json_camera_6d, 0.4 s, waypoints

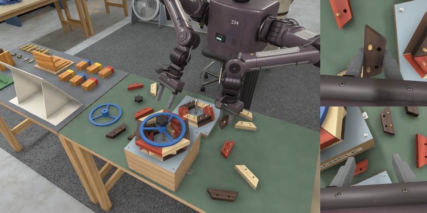R 16 -20 1017, -32 87 38, -62 -49 61, 64. L 294 61 1035, 6 76 65, -67 -45 59, 32. Base. Camera 822, -5 -75 -65
{"right": {"position": [0.016, -0.020, 1.017], "rotation": [-0.722, 0.041, -0.690, -0.615, -0.494, 0.614], "gripper": 0.064}, "left": {"position": [0.294, 0.061, 1.035], "rotation": [-0.743, 0.466, -0.481, -0.667, -0.455, 0.590], "gripper": 0.032}, "base": [0.000, 0.000, 0.000]}

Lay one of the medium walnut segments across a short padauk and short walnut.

{"right": {"position": [-0.090, 0.005, 1.013], "rotation": [-0.679, 0.117, -0.725, -0.689, -0.444, 0.573], "gripper": 0.064}, "left": {"position": [0.241, 0.015, 1.100], "rotation": [-0.546, 0.568, -0.616, -0.836, -0.320, 0.446], "gripper": 0.000}, "base": [0.000, 0.000, 0.000]}
